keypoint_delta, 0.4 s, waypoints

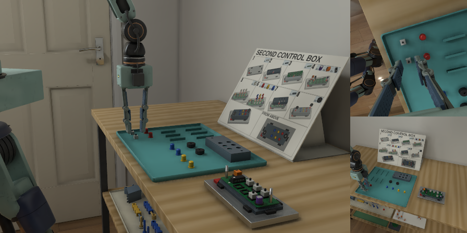R -119 291 1066, 0 100 0, 94 0 34, 30. Base. Camera 338, 0 24 97, 100 0 0

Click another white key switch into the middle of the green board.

R500515500500500500500500501 B500500500
